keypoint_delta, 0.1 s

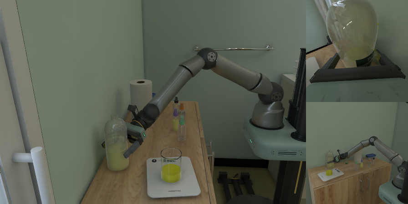R -152 480 819, -59 34 -73, -77 0 63, 110. Base. Camera 556, -1 34 94, 100 2 0

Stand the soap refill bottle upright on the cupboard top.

R500500500500500500500501500 B500500500
